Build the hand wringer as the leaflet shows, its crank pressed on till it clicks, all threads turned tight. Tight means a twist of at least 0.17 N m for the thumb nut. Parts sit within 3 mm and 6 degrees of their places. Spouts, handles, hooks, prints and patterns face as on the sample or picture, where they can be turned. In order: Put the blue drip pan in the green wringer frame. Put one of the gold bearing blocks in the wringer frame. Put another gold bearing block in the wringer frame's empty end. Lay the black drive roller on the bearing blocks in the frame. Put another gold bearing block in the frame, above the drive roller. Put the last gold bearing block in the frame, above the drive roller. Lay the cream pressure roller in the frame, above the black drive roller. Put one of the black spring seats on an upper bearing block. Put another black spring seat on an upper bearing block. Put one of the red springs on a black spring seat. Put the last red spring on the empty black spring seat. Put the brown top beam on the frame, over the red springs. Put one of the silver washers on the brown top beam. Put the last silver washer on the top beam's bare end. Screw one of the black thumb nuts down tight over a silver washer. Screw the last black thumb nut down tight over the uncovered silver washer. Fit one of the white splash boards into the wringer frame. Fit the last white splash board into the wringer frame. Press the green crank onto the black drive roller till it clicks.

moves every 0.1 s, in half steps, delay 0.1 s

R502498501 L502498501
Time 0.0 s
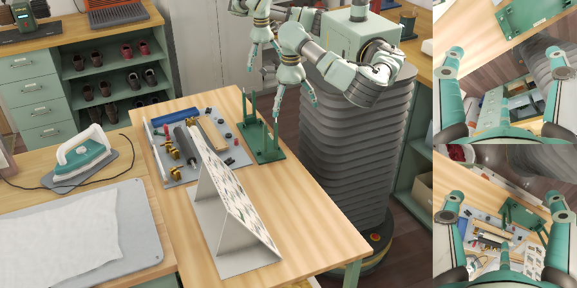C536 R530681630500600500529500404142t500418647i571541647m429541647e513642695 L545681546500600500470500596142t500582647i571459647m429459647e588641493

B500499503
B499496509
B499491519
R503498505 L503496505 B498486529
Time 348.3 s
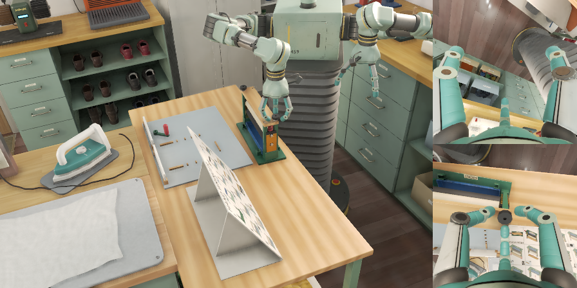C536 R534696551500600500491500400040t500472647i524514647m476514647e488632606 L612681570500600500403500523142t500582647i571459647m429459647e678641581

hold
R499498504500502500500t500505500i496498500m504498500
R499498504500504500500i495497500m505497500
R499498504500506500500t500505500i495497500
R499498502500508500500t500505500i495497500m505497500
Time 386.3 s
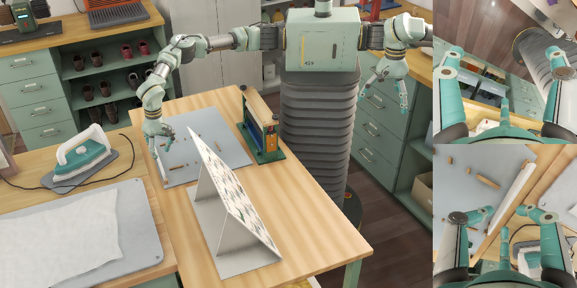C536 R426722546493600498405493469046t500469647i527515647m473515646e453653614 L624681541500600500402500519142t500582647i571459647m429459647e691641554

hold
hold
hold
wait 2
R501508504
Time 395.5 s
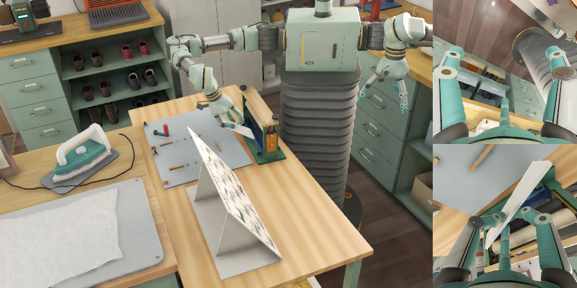C536 R498717573539591511573462556020t500494646i520512647m480512647e447660632 L624681541500600500402500519142t500582647i571459647m429459647e690641554

R541506516521542498500e503502490
R539508515519542497500
R534512514518536497500
R528514512515530498500
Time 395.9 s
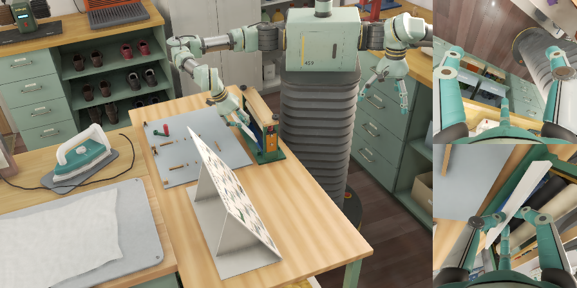C536 R505719576543589513584455531020t500494646i520512647m480512647e447661631 L624681541500600500402500519142t500582647i571459647m429459647e690641554

R517510507511518499500
hold
hold
hold
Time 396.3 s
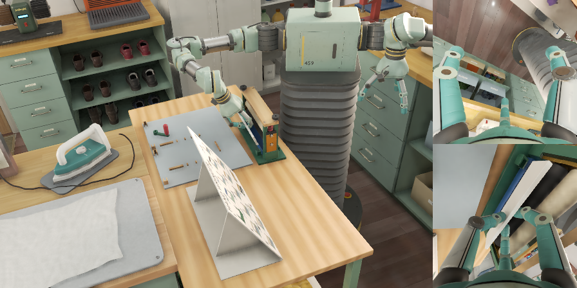C536 R507720576545588513585453523020t500494646i520512647m480512647e448662631 L624681541500600500402500519142t500582647i571459647m429459647e690641554

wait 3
R499498502
hold
R499498502
hold
hold
R507510504
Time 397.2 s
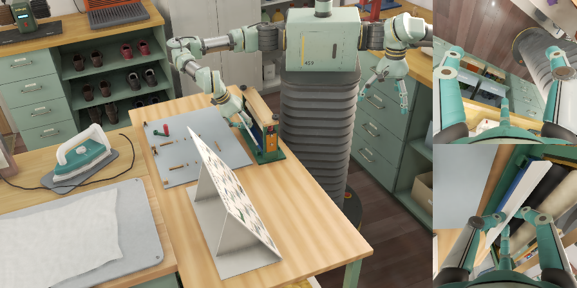C536 R506720576545588513585453523020t500494646i520512647m480512647e447662631 L624681541500600500402500519142t500582647i571459647m429459647e690641554

R511522505
R513524506
R510516503
R506506502
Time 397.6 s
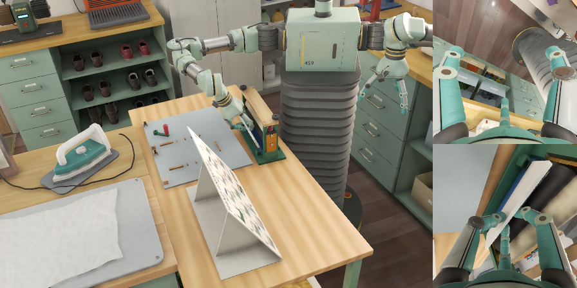C536 R508724577545588513585453523020t500494646i520512647m480512647e448663630 L624681541500600500402500519142t500582647i571459647m429459647e690641554

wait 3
R501498502
hold
hold
R503504503500502500500
R505508504498504499500
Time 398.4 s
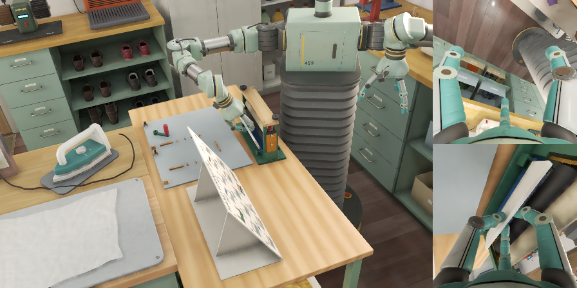C536 R508725577545588513585453523020t500494646i520512647m480512647e448664630 L624681541500600500402500519142t500582647i571459647m429459647e690641554

R505510505
R503508503
R501506502
hold
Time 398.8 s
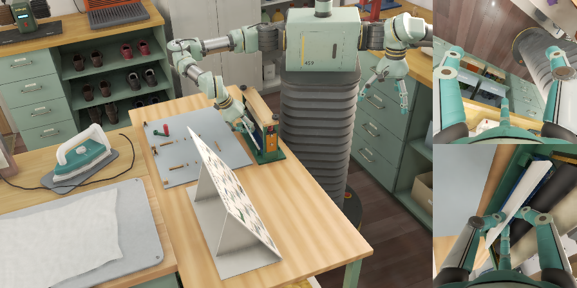C536 R509727577545588512586453521020t500494646i520512647m480512647e447665631 L624681541500600500402500519142t500582647i571459647m429459647e690641554

R499502502
R498502501
R494502500
R494500500499500502500
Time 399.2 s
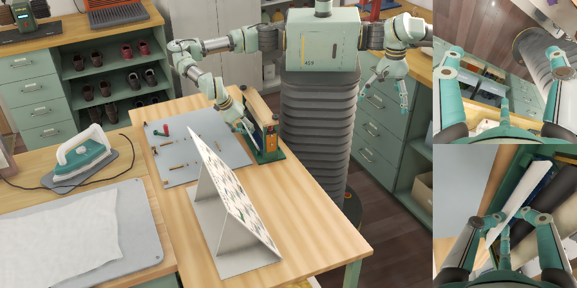C536 R508728577545588512586453522020t500494646i520512647m480512647e447665631 L624681541500600500402500519142t500582647i571459647m429459647e690641554

R502498501497500510500
R510496503495500519500
R515496504494500521500
R517498505495500519500
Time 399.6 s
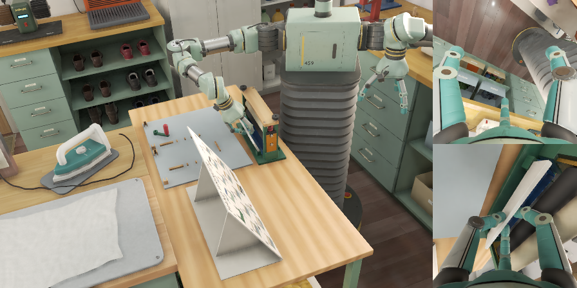C536 R508728577539591510588459522020t500494646i520512647m480512647e448664630 L624681541500600500402500519142t500582647i571459647m429459647e690641554

R513500506497500512500
hold
Ri500499499m500499500
Ri500498499m500498500
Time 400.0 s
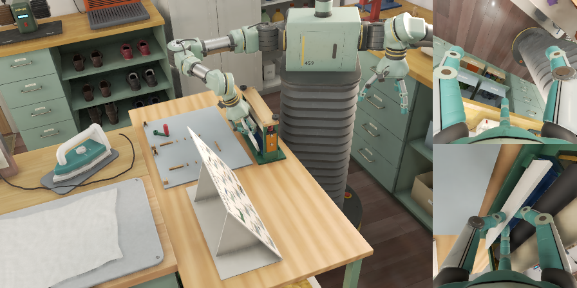C536 R510728577533594508591466523020t500494646i520512647m480512647e448664628 L624681541500600500402500519142t500582647i571459647m429459647e690641554

R501496502
Rt500506497i500494498m501495499
R506500502t500504498i499493498
R509506505502500501500i498492498m501496499
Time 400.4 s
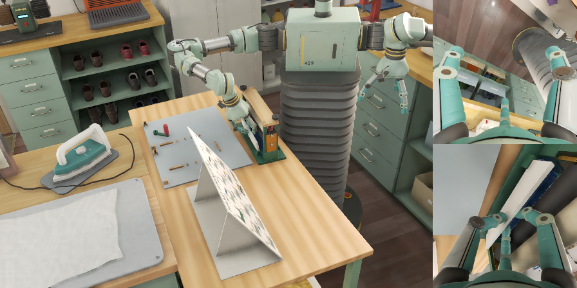C536 R510728577533594509591466523020t500495645i520514647m480514647e448664628 L624681541500600500402500519142t500582647i571459647m429459647e690641554

R511510505
R509512505
R507510504
R507510504
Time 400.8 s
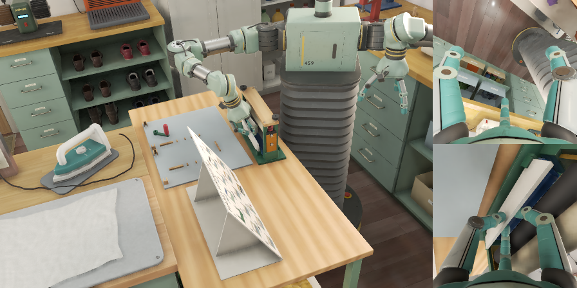C536 R511730578533594509591466523020t500494646i520513647m480513647e448665627 L624681541500600500402500519142t500582647i571459647m429459647e690641554

hold
hold
hold
Rt500496500i501500500m498498500
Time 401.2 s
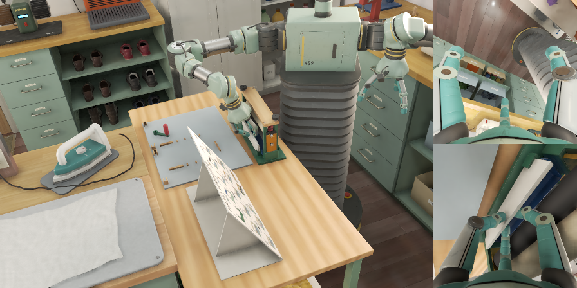C536 R511731578533594509591466523020t500494646i520513647m480513647e448665627 L624681541500600500402500519142t500582647i571459647m429459647e690641554

Rm497497499
Rt500496499m495497499
Rt500496499i501500500m495497499
Rt500496499
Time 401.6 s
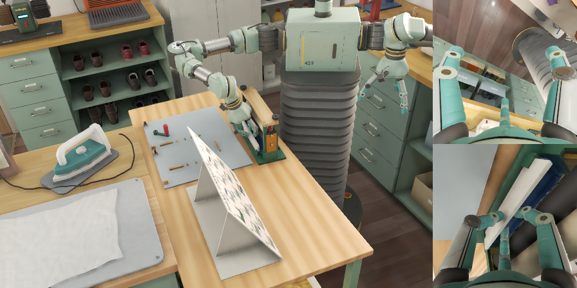C536 R511732578533594510591465523025t500489645i520512647m477511646e448665627 L624681541500600500402500519142t500582647i571459647m429459647e690641554

Rt500496499m498499500
Rt500493501m501500501
hold
hold
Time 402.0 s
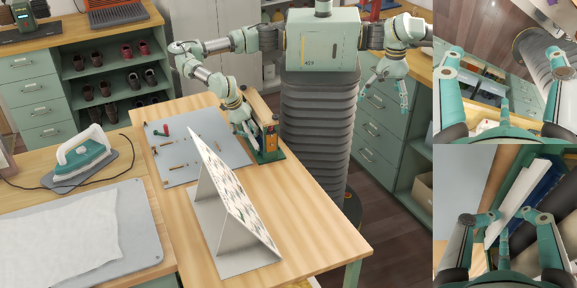C536 R511732578533594510591465523030t500482645i521512647m476512647e448665627 L624681541500600500402500519142t500582647i571459647m429459647e690641554

R501480502m502500500
R498458501t500501500m500500499
R484432498m499500500
R466414495
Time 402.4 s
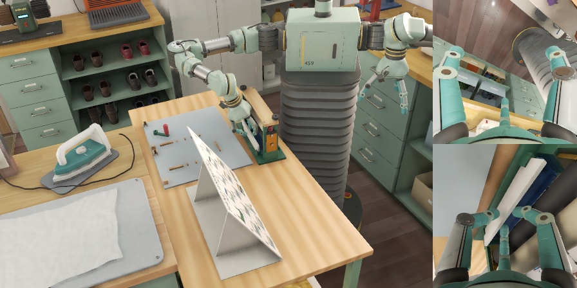C536 R510726578533594510591466523030t500482645i521512647m477512646e448663628 L624681541500600500402500519142t500582647i571459647m429459647e690641554

R441408496499504502500t500497500i499500500m501500500
R418412502501506504500t500496501m503500500
R396434514502514509500t500496501
R383458525503518513500t500497501
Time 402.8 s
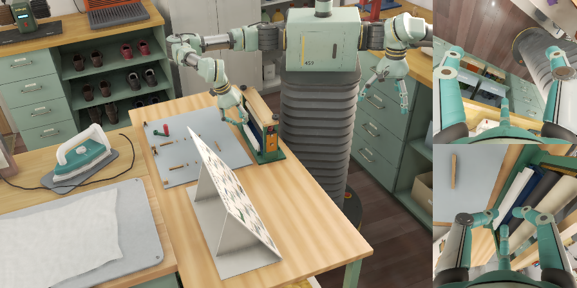C536 R498712577531595508593468520031t500478646i520512647m478512647e447658635 L624681541500600500402500519142t500582647i571459647m429459647e690641554

R376484536504524516500
R374500541504524516500
R375508544504526516500
R375510544502524515500
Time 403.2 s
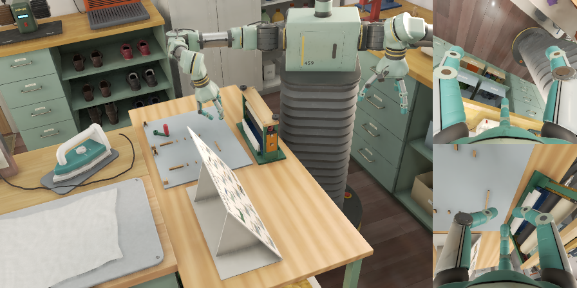C536 R475711584524597506597475505031t500477647i520512647m479512647e446660649 L624681541500600500402500519142t500582647i571459647m429459647e690641554

R375512544502524515500
R375512544502524515500
R375512544501526517500
R375512544499526516500
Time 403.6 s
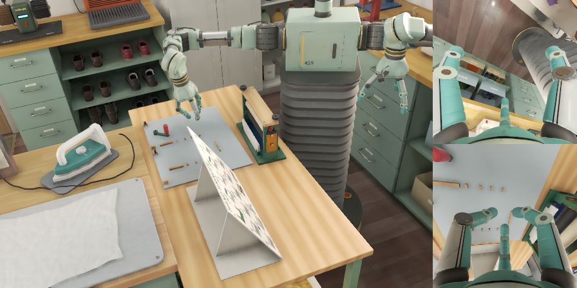C536 R453713591517598504598483490031t500477647i520512647m479512647e446662659 L624681541500600500402500519142t500582647i571459647m429459647e690641554

R377512544499526516500
R377512544499526516500
R377518544499526516500
R382526542498524514500
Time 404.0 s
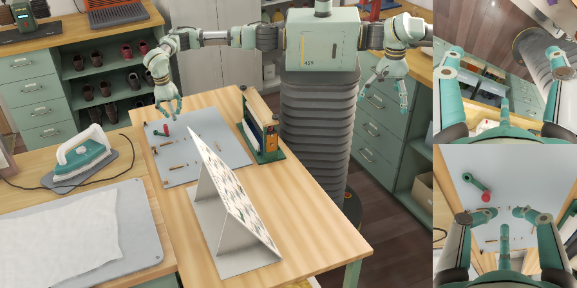C536 R430716598509600501596492475031t500477647i520512647m479512647e447664665 L624681541500600500402500519142t500582647i571459647m429459647e690641554

R400536536499522512500
R423540528497518512500
R453540520497514510500
R474536511498510508500
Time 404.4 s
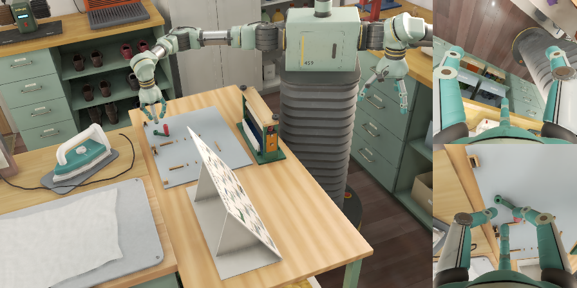C536 R415723603503600499593497464031t500477647i520512647m479512647e447664666 L624681541500600500402500519142t500582647i571459647m429459647e691641554

R490526506
R499516504499504502500
R502506501499502502500
hold
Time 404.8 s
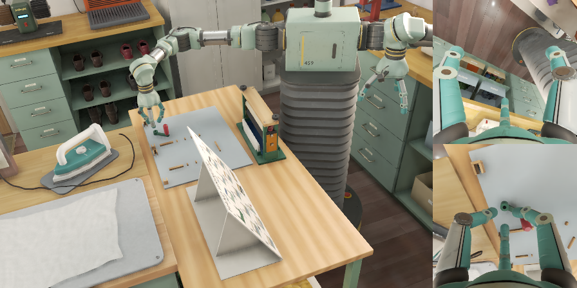C536 R413727604501600499592499461031t500477647i520512647m479512647e447665667 L624681541500600500402500519142t500582647i571459647m429459647e691641554

hold
hold
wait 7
R504508501 Lt500492500i493504500m507504500
R503520503 Lt500488500i489506500m511506500
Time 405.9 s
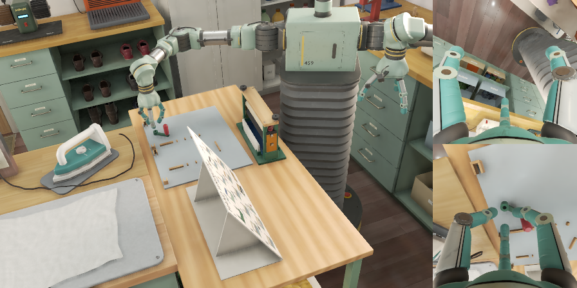C536 R413728604500600499592499461031t500477647i520512647m479512647e447665666 L624681541500600500402500519142t500580647i569460647m431460647e690641554

R503534503 Lt500489500i490506500m510506500
R501540502502502501500 Lt500491500i491505500m509505500
R502538501 Lt500494500i490506500m510506500
R502532501 Lt500495500i490506500m510506500
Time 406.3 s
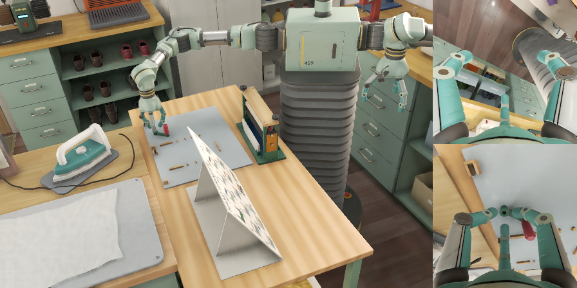C536 R413735604500600500592500460031t500477647i520512647m479512647e447665665 L624681541500600500402500519115t500566647i556468647m444468647e690641554

R501520502 Lt500495500i491505500m509505500
R501510502 Lt500493500i496502500m504502500
R503504503 Lt500492500i496502500m504502500
Lt500492500i497502500m503502500
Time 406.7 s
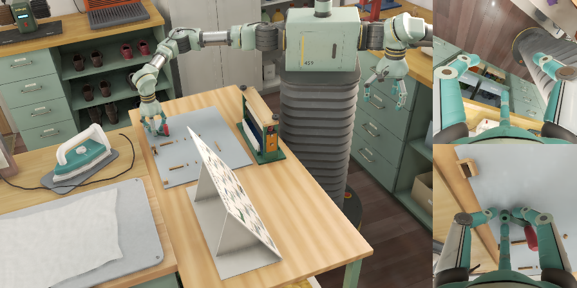C536 R413738604500600500592500460031t500477647i520512647m479512647e447665665 L624681541500600500402500519098t500559647i548472647m452472647e691641554

Lt500502500i497502500m503502500
Lt500497500i490506499m510506499
Li499501500m501501500
hold
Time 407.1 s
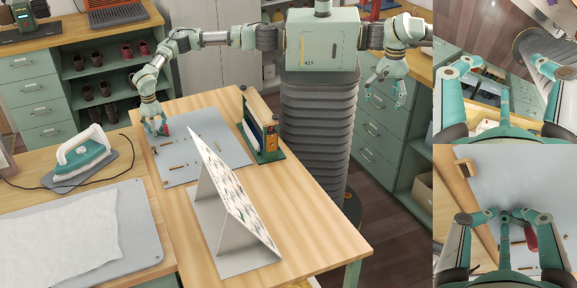C536 R413738604500600500592500460031t500477647i520512647m479512647e447665665 L624681541500600500402500519085t500555647i541476646m459476646e691641554

Li504498500m496498500
L505496504t500499500
hold
hold
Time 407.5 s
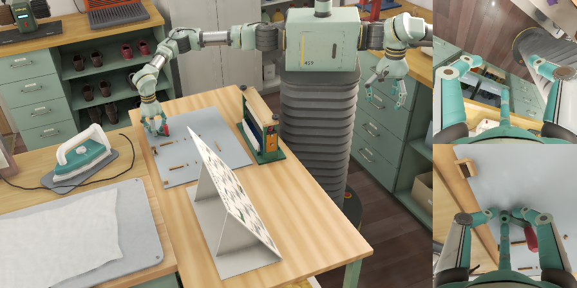C536 R413738604500600500592500460031t500477647i520512647m479512647e447665665 L624681541500600500402500519089t500553647i545474647m455474647e691641554

hold
L503498503
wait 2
Rt500505500i496497500m505498500
hold
Rt500505500i496497500m505497500
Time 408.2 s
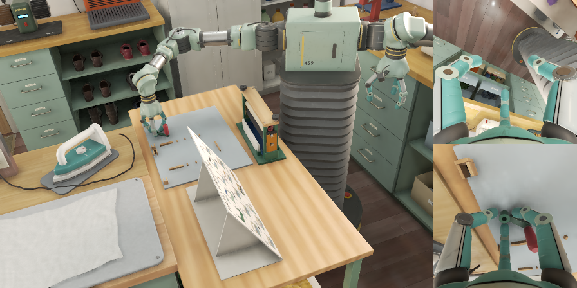C536 R413738604500600500592500460025t500480647i518510647m482511647e447665665 L624681541500600500402500519089t500553647i545474647m455474647e691641554

Rt500505500i495498500m505497500
Rt500505500i495498500m505497500
Rt500505500i495498500m505497500
Rt500501499i498499499m502498499
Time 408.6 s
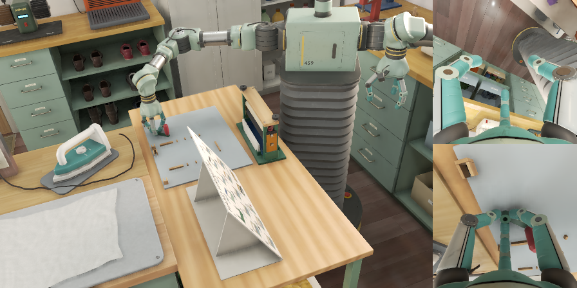C536 R413738604500600500592500460017t500484647i514509648m486508648e447665665 L624681541500600500402500519089t500553647i545474647m455474647e691641554

Rt500506497i492495495m508495495
Rt500510494i486492491m514492491
Rt500513493i484490490m517490489
Ri484491491
hold
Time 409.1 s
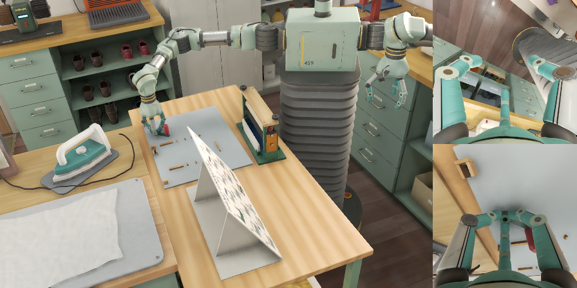C536 R413738604500600500592500460014t500485646i513507646m487507646e447665665 L624681541500600500402500519089t500553647i545474647m455474647e691641554

Rm516491491
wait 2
R501486502
R502472501499498502500
R504452501499494502500
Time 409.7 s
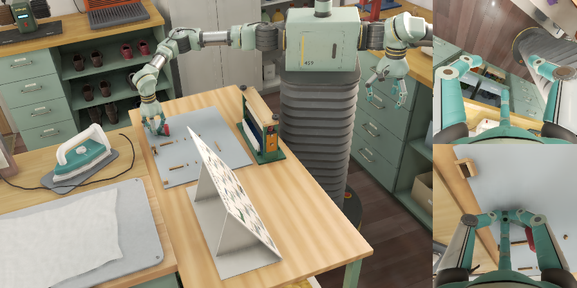C536 R413738604500600500592500460014t500485646i513507646m487508646e447665665 L624681541500600500402500519089t500553647i545474647m455474647e691641554

R511438499500488500500
R529436494500476500500
R547446486500464500500
R563460483500456500500
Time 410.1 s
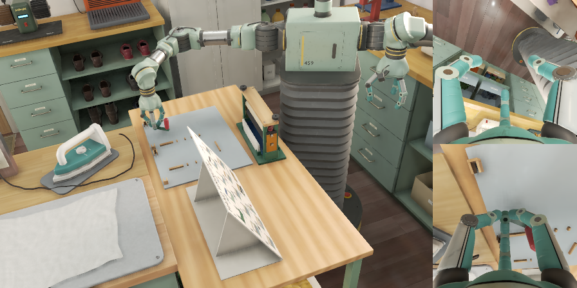C536 R416728603500600500595500469014t500486646i513507646m487508646e447664667 L624681541500600500402500519089t500553647i545474647m455474647e691641554

R568470482500452500500
R569478482501452498500
R569480482501452498500
R572482481501452498500
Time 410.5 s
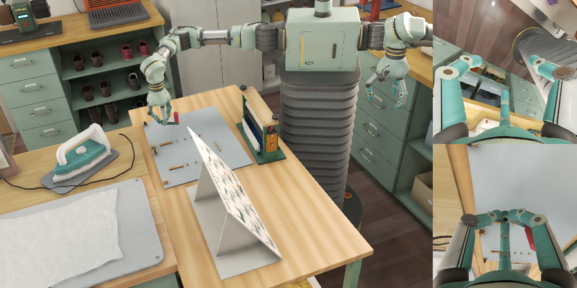C536 R427724600500600500600500497014t500486646i513507646m487508646e447664668 L624681541500600500402500519089t500553647i545474647m455474647e691641554

R572482479500452500500
R572484479500452500500
R572484481500452500500
R572484481498452499500
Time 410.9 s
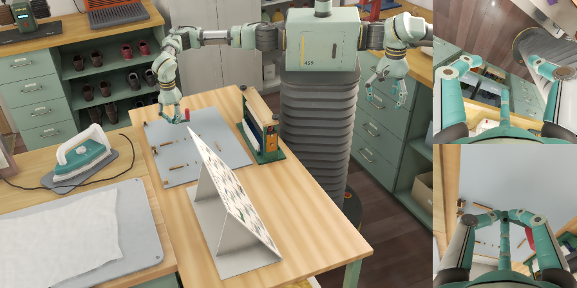C536 R439721596500600500597500525014t500486646i513507646m487508646e447664666 L624681541500600500402500519089t500553647i545474647m455474647e691641554

R572484481498452499500
R572486481501452498500
R572486481501452498500
R572484481501452498500
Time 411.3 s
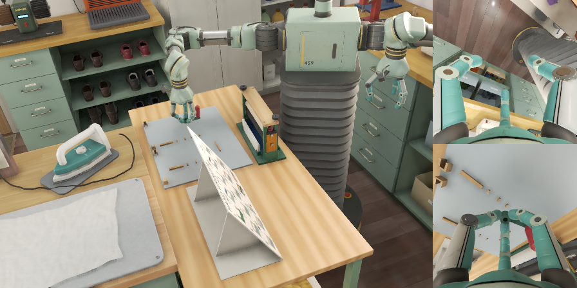C536 R451719592500600500585500552014t500486646i513507646m487508646e446663662 L624681541500600500402500519089t500553647i545474647m455474647e691641554

R572484481500452500500
R572484481500452500500
R572484479500454500500
R572484479500454500500t500511495i483492491m516490490e497490451 Le500500500
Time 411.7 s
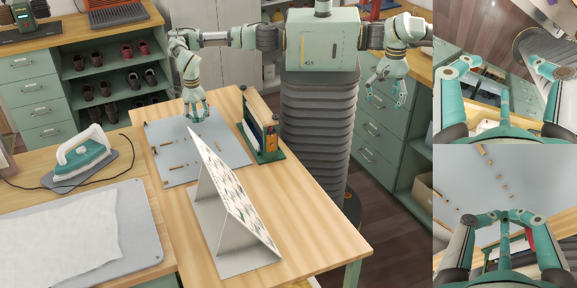C536 R463717589500600500566500575014t500486646i513507646m487508646e446663656 L624681541500600500402500519089t500553647i545474647m455474647e691641554

R570484480500454500500e498488449
R561486484500458500500e500486454
R551488487501466498500
R540492491501474498500
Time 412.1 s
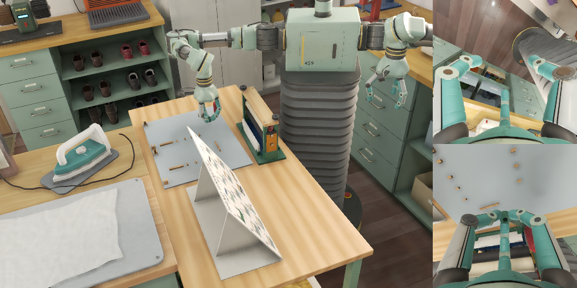C536 R475715585500600500544500590014t500485646i513508646m487507646e445661648 L624681541500600500402500519089t500553647i545474647m455474647e691641554

R529492494501482498500
R518494497
R511494499498494499500
hold
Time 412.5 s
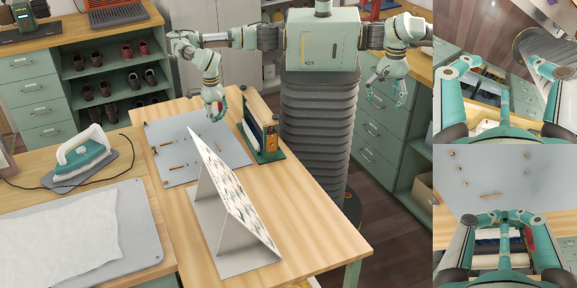C536 R479714584500600500535500594014t500485646i513508646m487507646e446660645 L624681541500600500402500519089t500553647i545474647m455474647e691641554

hold
hold
R501498502
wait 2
R501498502
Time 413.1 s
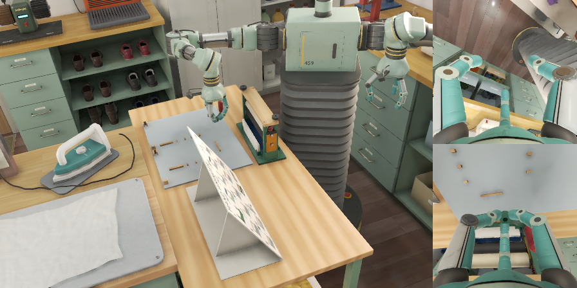C536 R480714584501600499534500594014t500485646i513508646m487507646e446660646 L624681541500600500402500519089t500553647i545474647m455474647e691641554

Ri484491491m517492490
R501498502
R501498502
hold
hold
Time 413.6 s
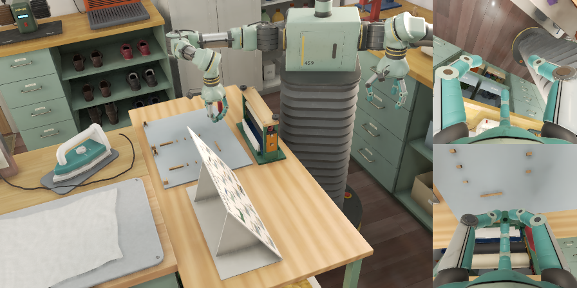C536 R479714584501600499534500594014t500485646i513508646m487508646e446660646 L624681541500600500402500519089t500553647i545474647m455474647e691641554

B500500498
B500501492
B501503482
B501505471
B502506461
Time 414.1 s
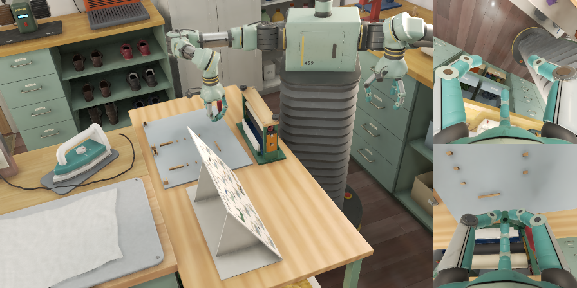C536 R478714587501600499537500593014t500485646i513508646m487508646e447660652 L621681540500600500403500523089t500553647i545474647m455474647e687641549

B502507453
B503509445
B503510437
B503511430
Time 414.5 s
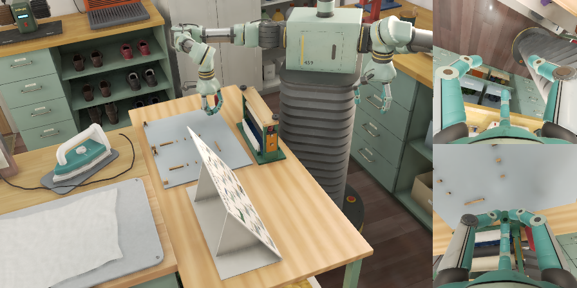C536 R473715602501600499549500587014t500485646i513508646m487508646e452660672 L609681535500600500407500536089t500553647i545474647m455474647e674641534

B503512425
B504513420
B504513417
R502496501502500501500 B504513414
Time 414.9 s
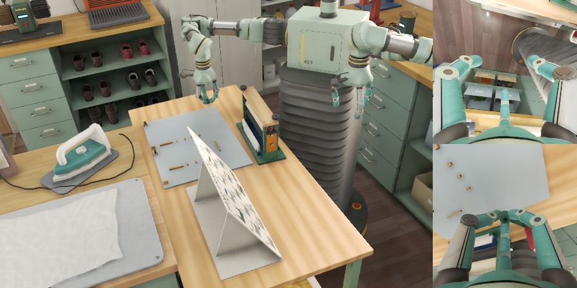C536 R470714626500600499567500574014t500485646i513508646m487508646e465660700 L588681532500600500417500555089t500553647i545474647m455474647e651641516

B504513413
B505513413
B504513415
B504513417
